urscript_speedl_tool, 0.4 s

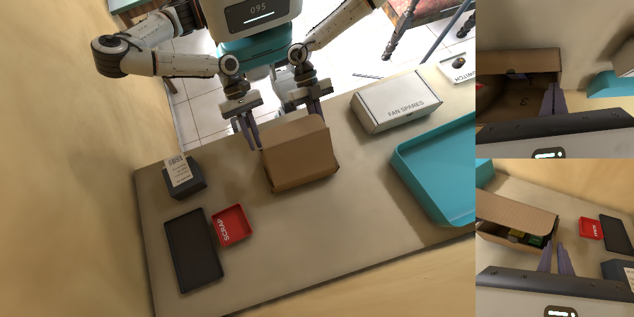R -68 730 328, 23 68 -70, -91 -10 -40, 13. L 146 746 356, 24 62 -75, 93 7 35, 2. Base. Camera 846, -16 92 36, 99 17 0

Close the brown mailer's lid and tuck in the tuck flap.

speedl(in_tool([0.104, 0.075, -0.092, 0.24, -0.25, -1.56]), a=5) # right
rq_move(156) # right
speedl(in_tool([0.000, 0.000, 0.000, 0.00, 0.00, 0.00]), a=5) # left
rq_move(255) # left
set_base([0.000, 0.000, 0.000])
